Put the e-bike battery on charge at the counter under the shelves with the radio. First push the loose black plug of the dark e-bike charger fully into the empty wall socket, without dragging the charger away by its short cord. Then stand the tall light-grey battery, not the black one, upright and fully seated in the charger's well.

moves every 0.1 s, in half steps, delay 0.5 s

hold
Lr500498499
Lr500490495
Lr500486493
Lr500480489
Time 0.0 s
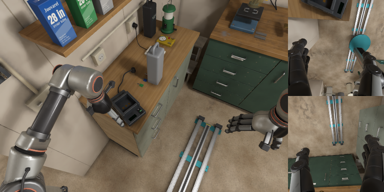C558 R589640296500600500415500553126t500425645i523574647m500574647r477574647e601623224 L455646322500600500585500447126t500576645i523426647m500426647r477426647e416615253

Lr500484491
Lr500487491
Lr500491492
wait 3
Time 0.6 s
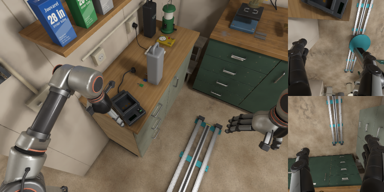C558 R589640296500600500415500553126t500425645i523574647m500574647r477574647e601623224 L455646322500600500585500447126t500576645i523426647m500426647r477409638e416615253

L493504498499500498500r500499500
L485510494499500496500
L476518491498498494500
L468524488496498493500
L465532484495500491500
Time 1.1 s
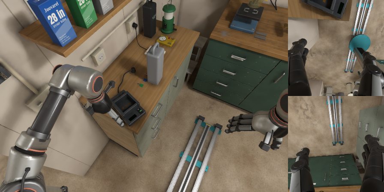C558 R589640296500600500415500553126t500425645i523574647m500574647r477574647e601623224 L455646322500600500585500447126t500576645i523426647m500426647r477398629e416615253

L462542481494502487500
L463550479491504486500
L467558477491506486500
L477566476490508484500
L490574476490512482500
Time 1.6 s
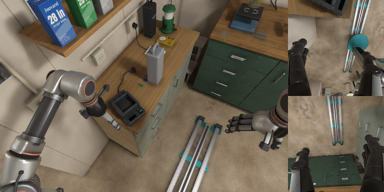C558 R589640296500600500415500553126t500425645i523574647m500574647r477574647e601623224 L449651320505600498585495448126t500576645i523426647m500426647r477397629e410619252

L502578476490516482500e455586509
L517578475490522482500e460596520
L534576476492526482500e472594531
L549570477492530484500e483596542
L563562474495536485500e495592554
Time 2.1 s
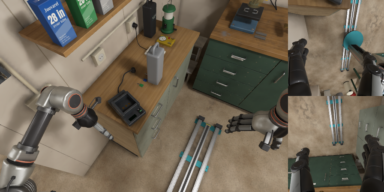C558 R589640296500600500415500553126t500425645i523574647m500574647r477574647e601623224 L442666313519598490580478444126t500576645i523426647m500426647r477397629e396635249

L573554473498540488500e506586561
L581546470503542490500e519576569
L586534467506544492500e530562574
L585524463509546495500e539544578
L581516460512548498500
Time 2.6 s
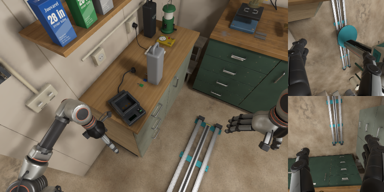C558 R589640296500600500415500553126t500425645i523574647m500574647r477574647e601623224 L450687306531592476560462429126t500576645i523426647m500426647r477397629e387661256

L574510458515546501500
Re500500500 L566504459516544505500e555502570
L558502459520542508500e557484563
L550498460522542509500e557472557
L540498463522538509500e554468547
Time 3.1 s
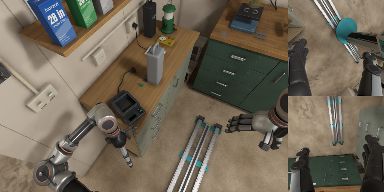C558 R589640296500600500415500553126t500425645i523574647m500574647r477574647e601623224 L473697297525592469523463410126t500576645i523426647m500426647r477397629e392679275

L531496468520532510500e549462538
L523496473520528510500e543456528
L516498478520524510500e537460521
L511498482518520509500e535464516
L508498487513516508500e527468512
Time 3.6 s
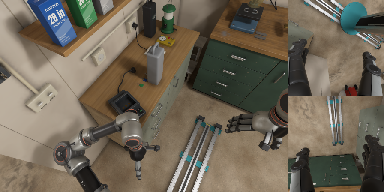C558 R589640296500600500415500553126t500425645i523574647m500574647r477574647e601623224 L488698286507598480486481403126t500576645i523426647m500426647r477397629e408678293

L505498490511514507500e522472507
L502500493510510505500e516480505
L501500496506506504500
hold
L500500500500500500500
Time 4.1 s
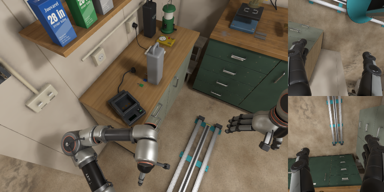C558 R589640296500600500415500553126t500425645i523574647m500574647r477574647e601623224 L493697280495600498464496407126t500576645i523426647m500426647r477397629e420668301

hold
hold
R500498500 L500498500
R500490500e498492501 L500490500e497486497
R500476500e500476500 L500474500e497470497
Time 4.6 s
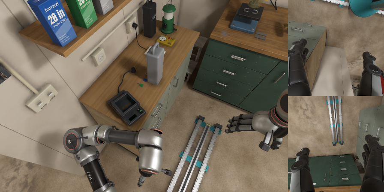C558 R589640296500600500415500553126t500425645i523574647m500574647r477574647e601623224 L494697279491599505458500409126t500576645i523426647m500426647r477397629e424663303

R500460500e497464503 L500460500e500462500
R500448500e489460504 L499450498e503456501
R500448500e488456502 L500450500e502454499
R498458501e498458501 L500458500e500458500
R500460500e502458499 L500460500e500460500
R503460501e502458499 L500460500e500460500
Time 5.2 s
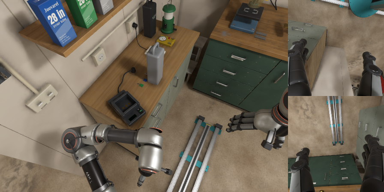C558 R589636296500600500415500553126t500425645i523574647m500574647r477574647e601620224 L494693279491599505458500409126t500576645i523426647m500426647r477397629e424660302

R500462500e504460501 L500460500e500458500
R500470500e513458495 L500470500e498462501
R500484500e513472494 L500486500e498478501
hold
hold
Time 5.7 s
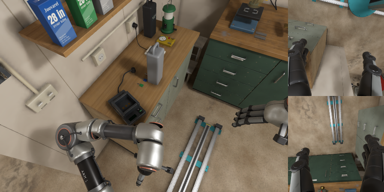C558 R589623296500600500415500553126t500425645i523574647m500574647r477574647e599609225 L494681279491599505458500409126t500576645i523426647m500426647r477397629e424648302

L501498502
hold
hold
B502500503
B507500508
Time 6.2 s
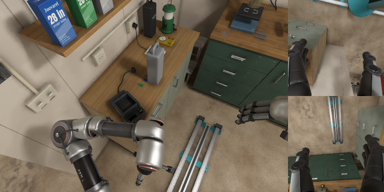C558 R589618296500600500415500553126t500425645i523574647m500574647r477574647e602601224 L494676279491599505458500409126t500576645i523426647m500426647r477397629e423641302

B513500515
B519500522
B525500528
B531499535
B536498541
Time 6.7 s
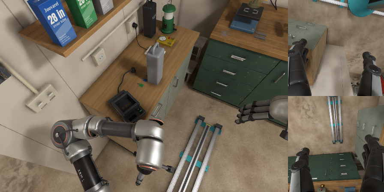C558 R588618296500600500415500553126t500425645i523574647m500574647r477574647e601601224 L493675279491599505459501409126t500576645i523426647m500426647r477397629e423641302

B542497546
B547495551
B552492556
B556489560
B560486564
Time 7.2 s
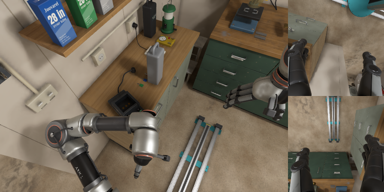C558 R582618314500600500410500543126t500425645i523574647m500574647r477574647e603601241 L490675287491599504468501405126t500576645i523426647m500426647r477397629e418641303

B562483567
B564478569
B565474570
B565470572
B564466572
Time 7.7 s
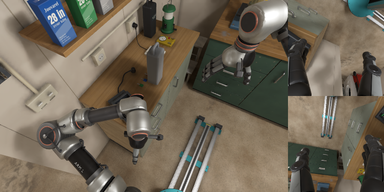C558 R569618348500600500403500524126t500425645i523574647m500574647r477574647e604601279 L484675302490599502489501401126t500576645i523426647m500426647r477397629e411641302

B562463572
B558460571
B554458570
B550457568
B545457565
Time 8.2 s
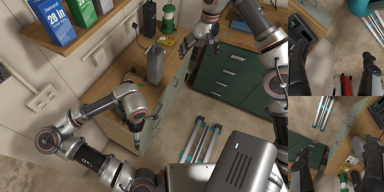C558 R552618384500600500400500497126t500425645i523574647m500574647r477574647e602601326 L482675317490599499515500401126t500576645i523426647m500426647r477397629e410641298

B540458561
L499500498 B535460557
B530462553
B525465549
B520468543
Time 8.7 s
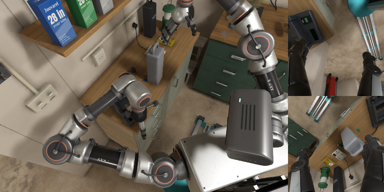C558 R535618409500600500404500471126t500425645i523574647m500574647r477574647e597601368 L485675326491599496541500409126t500576645i523426647m500426647r477397629e420641289

B516472537
B513477530
B510482524
B507487518
B504492511
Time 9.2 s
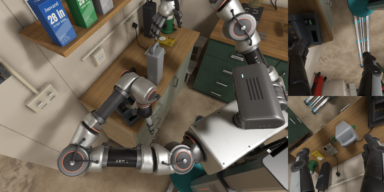C558 R522618421500600500412500452126t500425645i523574647m500574647r477574647e591601394 L491675329492599494559500419126t500576645i523426647m500426647r477397629e434641280

hold
hold
hold
hold
hold
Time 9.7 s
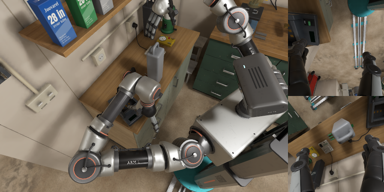C558 R517618424500600500417500444126t500425645i523574647m500574647r477574647e588601405 L494675330492599494566500425126t500576645i523426647m500426647r477397629e444641275

hold
hold
hold
R510506503493506498500t500502500i500498500m500498500r500498500
R520514510486514496500t500505500i500495500m500495500r500495500
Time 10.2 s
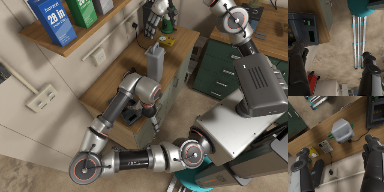C558 R517618423500600500418500443126t500425645i523574647m500574647r477574647e588601406 L494675329492599494566500425126t500576645i523426647m500426647r477397629e445641274

R534522518477524495500e534502537
R541528522468532494500t500504500i500496500m500496500r500496500e545506550
R545532527460536495500t500503500i500497500m500497500r500497500
R543534534456538494500t500503501i500499500m500499500r500499500
R534536539452536495500t500513503i500494501m500494501r500494501
R526538538451536498500t500501500i500501500m500501500r500501500
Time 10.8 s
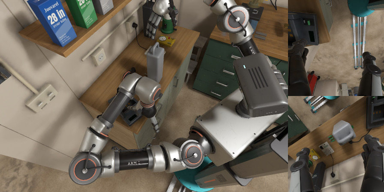C558 R519620424501600495415498448126t500427645i523571647m500571647r477571647e590601409 L494675329492599494566500425126t500576645i523426647m500426647r477397629e445641274

R517538538451534498500t500508502i500495501m500495501r500495501
R508538537449532500500t500496498i500501499m500501499r500501499
R498544537448532503500t500502500i500498500m500498500r500498500
R490550533448532503500t500495498i500502499m500502499r500502499
R481558525449532505500
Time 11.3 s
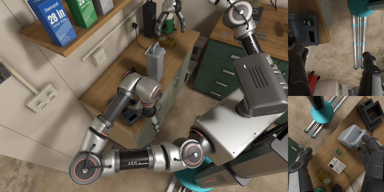C558 R530628431499591459402490481115t500433646i523566647m500566647r477566647e602608426 L495675329492599494566500425126t500576645i523426647m500426647r477397629e445641274

R474564517451532504500
R469568508453530505500e541568535
R468568498460526505500i500501500m500501500r500501500e537562528
R473554494470520504500
R481538494482514502500
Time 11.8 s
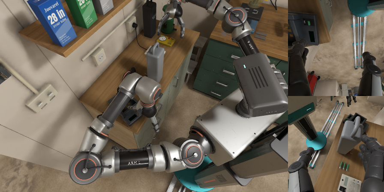C558 R530639440480562424402489517110t500436646i523564647m500564647r477564647e611626442 L495675329492599494566500425126t500576645i523426647m500426647r477397629e445641274

R490518497492508501500
R497506499498502501500
hold
hold
R490504484t500503500i500497500m500497500r500497500 Lt500497500i500503500m500503500
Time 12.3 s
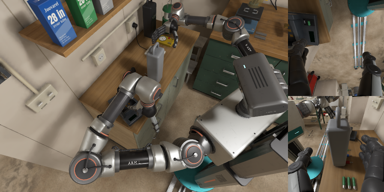C558 R522655442458528414410499544116t500433645i523566647m500566647r477566647e621644451 L495675329492599494566500425126t500576645i523426647m500426647r477397629e445641274

R482508466t500505500i500492500m500492500r500492500 Lt500492500i500509500m500509500
R476512455500502500500i500490500m500490500r500490500 Lt500488500i500512500m500512500
R475514451i500496500m500496500r500496500 Lt500489500i500511500m500511500
R475512451t500502500i500496500m500496500r500496500 Lt500491500i500511500m500511500
R476512453 Lt500493500i500511500m500511500
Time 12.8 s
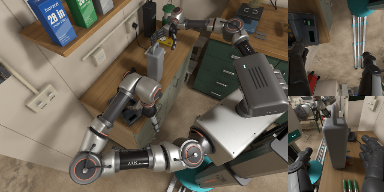C558 R521658442455524414411500546116t500432645i523566647m500566647r477566647e622646452 L495675329492599494566500425126t500576645i523426647m500426647r477397629e445641274

R478512459t500503500 Lt500494500i500511500m500511500
R481510468t500504500 Lt500494500i500511500m500511500
R490504482t500500499 Lt500493499i500511500m500511500
R498500494t500505500i500497500m500497500r500497500 Lt500492499i500511500m500511500
Rt500501500i500499500m500499500r500499500 Lt500491499i500511500m500511500
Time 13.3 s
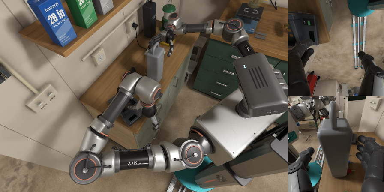C558 R515661430454524414412500547103t500437645i523558647m500558647r477558647e621647451 L495675329492599494566500425105t500563646i523440647m500440647r477397629e445641274

Rt500506500i500497500m500497500r500497500 Lt500491500i500512500m500512500
Rt500519501i500490501m500490501r500490501 Lt500490500i500512500m500512500
Rt500504500i500495500m500495500r500495500 Lt500490500i500505500m500505500
Rt500502500i500496500m500496500r500496500 Lt500490500i500505500m500505500
Rt500497499i500496499m500496499r500496499 Lt500489500
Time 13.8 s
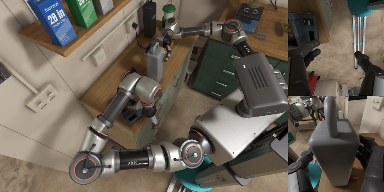C558 R511663423454525414412500547098t500440645i523556647m500556647r477556647e620647451 L494675329492599494566500425079t500554645i523457647m500457647r477397629e445641274

Rt500500499 Lt500489500
Rt500502499i500495500m500495500r500495500 Lt500491498i500509498m500509498r500501501
Rt500505499i500495500m500495500r500499500 Lt500498500i500501500m500501500r500500499
Rt500505500i500499500m500500501 Lt500497500i500501500m500501500
Ri500501500m500501500 Li500497501m500497501
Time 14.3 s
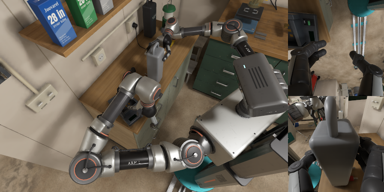C558 R511663423454524414412500547081t500450646i523549647m500549647r477549647e620647451 L495675329492599494566500425054t500541645i523469647m500469647r477397629e445641274

Rt500508500i500495500m500495500r500495500 Li500498500m500498500r500496496
Rt500523497i500485499m500485498r500486499 Lr500496496
Rt500537492i500477497m500477497r500478498 Lr500496496
R500500500t500539490i500477497m500477497r500477497 Lr500496496
R500498500t500541489i500475496m500475496r500476496 Lr500496496
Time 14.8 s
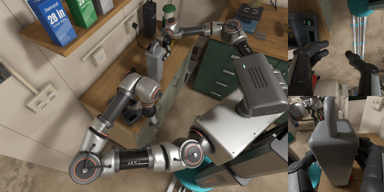C558 R511663423454524415412500547076t500451645i523545646m500545647r477545646e620647451 L494675329492599494566500425040t500532645i523474647m500474647r477400631e445641274

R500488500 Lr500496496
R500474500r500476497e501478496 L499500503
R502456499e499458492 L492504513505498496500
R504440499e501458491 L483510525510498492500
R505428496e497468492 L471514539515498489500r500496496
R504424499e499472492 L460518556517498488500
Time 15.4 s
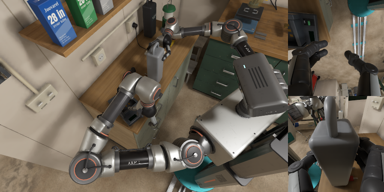C558 R511663423454525415412500547071t500454645i523544646m500544646r477544646e620647451 L495675329492599494566500425040t500530645i523472647m500472647r477401632e445641274

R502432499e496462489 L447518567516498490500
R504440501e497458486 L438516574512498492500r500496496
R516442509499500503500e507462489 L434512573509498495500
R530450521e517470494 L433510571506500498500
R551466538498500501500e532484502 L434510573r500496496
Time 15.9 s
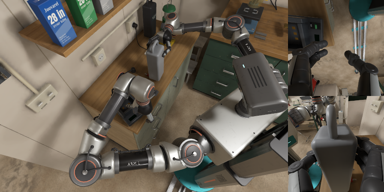C558 R511654423454525415412500547071t500454645i523543646m500543646r477543646e619640449 L490677336498600500568501426040t500530645i523472647m500472647r477401632e445644272

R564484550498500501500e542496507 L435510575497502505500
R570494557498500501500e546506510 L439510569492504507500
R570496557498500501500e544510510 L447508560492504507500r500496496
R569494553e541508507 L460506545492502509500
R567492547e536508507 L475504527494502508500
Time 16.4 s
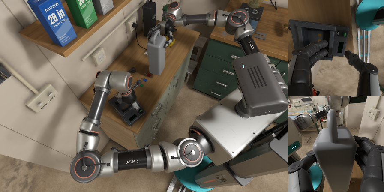C558 R513640426454524414412500547071t500454645i523543646m500543646r477543647e621631447 L473682355506600508569502427040t500530645i523472647m500472647r477402633e443648276

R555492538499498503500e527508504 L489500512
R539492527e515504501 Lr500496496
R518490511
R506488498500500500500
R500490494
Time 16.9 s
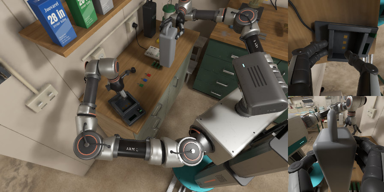C558 R531640441454523414412500548071t500454645i523543646m500543646r477543647e633632450 L457685373502600501567499426040t500530645i523472647m500472647r477402633e443646292

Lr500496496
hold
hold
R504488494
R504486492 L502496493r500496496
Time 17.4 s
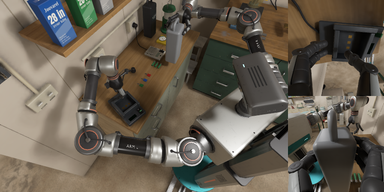C558 R540640448454522414412500547071t500454645i523543646m500543646r477543647e637633450 L456685375500600500566500425040t500530645i523472647m500472647r477402633e443645295

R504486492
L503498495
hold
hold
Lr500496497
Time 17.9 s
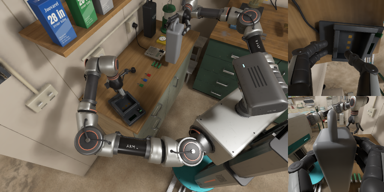C558 R539640448454522414412500547071t500454645i523543646m500543646r477543647e637633450 L456685375500600500566500425040t500530645i523472647m500472647r477403634e443645294

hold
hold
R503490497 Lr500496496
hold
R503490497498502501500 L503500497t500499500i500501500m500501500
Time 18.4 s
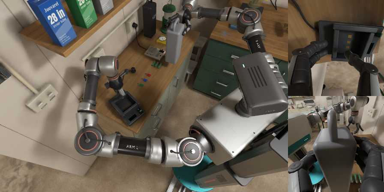C558 R540640447454522414412500547071t500454645i523543646m500543646r477543647e637633450 L456685375500600500566500425040t500530645i523472647m500472647r477403634e443645294

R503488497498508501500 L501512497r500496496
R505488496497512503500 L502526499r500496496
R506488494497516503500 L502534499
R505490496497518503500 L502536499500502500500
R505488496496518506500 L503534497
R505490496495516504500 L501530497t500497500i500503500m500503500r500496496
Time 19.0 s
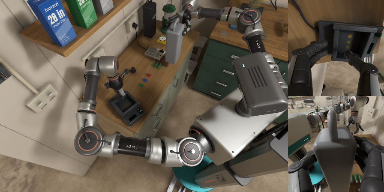C558 R540640447454522414412500548071t500454645i523543646m500543646r477543647e638633450 L456685375500600500566500425040t500530645i523472647m500472647r477401633e443645294

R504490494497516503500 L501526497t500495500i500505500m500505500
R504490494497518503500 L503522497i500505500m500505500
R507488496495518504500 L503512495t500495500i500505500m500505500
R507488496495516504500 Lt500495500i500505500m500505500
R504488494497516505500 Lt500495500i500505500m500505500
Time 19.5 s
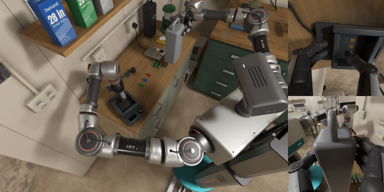C558 R540640447441518421420499560071t500454645i523543646m500543646r477543647e648634450 L456694375500600500566500425038t500529645i523473647m500473647r477402633e443649294

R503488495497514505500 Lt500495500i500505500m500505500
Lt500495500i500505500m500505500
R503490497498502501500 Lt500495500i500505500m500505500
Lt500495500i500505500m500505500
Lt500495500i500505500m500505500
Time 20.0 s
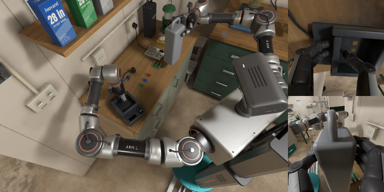C558 R540640447429514431431500572071t500454645i523543646m500543646r477543647e658635450 L456699375500600500566500425026t500523645i523479647m500479647r477402633e442651294

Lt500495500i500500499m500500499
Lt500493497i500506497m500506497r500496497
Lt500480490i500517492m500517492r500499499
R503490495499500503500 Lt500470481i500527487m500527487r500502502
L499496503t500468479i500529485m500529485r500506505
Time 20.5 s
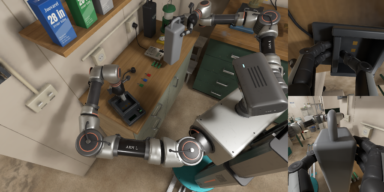C558 R540640447424513436436500576071t500454645i523543646m500543646r477543647e662636449 L456699375500600500566500425013t500516645i523486647m500486647r477402633e442651294

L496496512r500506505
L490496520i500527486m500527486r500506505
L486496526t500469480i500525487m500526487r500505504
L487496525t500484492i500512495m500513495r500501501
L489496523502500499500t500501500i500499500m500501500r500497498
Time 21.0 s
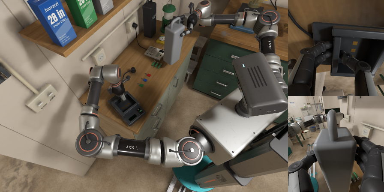C558 R540640447424513436436500576071t500454645i523543646m500543646r477543647e662636449 L456699375500600500566500425008t500513644i523488646m500488646r477401632e442651294

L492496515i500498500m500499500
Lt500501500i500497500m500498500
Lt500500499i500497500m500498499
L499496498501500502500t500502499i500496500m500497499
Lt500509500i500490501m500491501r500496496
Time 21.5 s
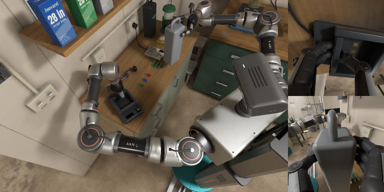C558 R540640447424512436436500576071t500454645i523543646m500543646r477543647e662636449 L453699381500600499566499425008t500513644i523490646m500488646r477408638e443651299

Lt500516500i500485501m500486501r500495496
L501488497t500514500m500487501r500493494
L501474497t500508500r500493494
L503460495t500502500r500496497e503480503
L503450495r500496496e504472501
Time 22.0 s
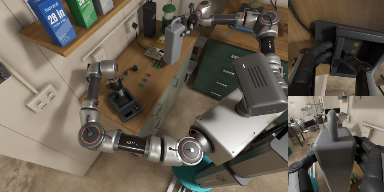C558 R540640447424512436436500576071t500454645i523543646m500543646r477543647e662636449 L452699383500600500566500425014t500518645i523486646m500486645r477406636e443651301

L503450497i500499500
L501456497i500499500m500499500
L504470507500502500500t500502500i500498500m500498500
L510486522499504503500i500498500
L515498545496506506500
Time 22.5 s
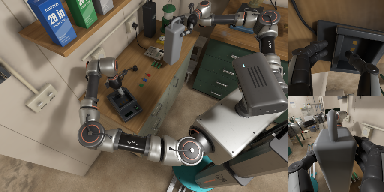C558 R540640447424512436436500576071t500454645i523543646m500543646r477543647e662636449 L452694383500600500566500425042t500531645i523472647m500472647r477401632e443649301

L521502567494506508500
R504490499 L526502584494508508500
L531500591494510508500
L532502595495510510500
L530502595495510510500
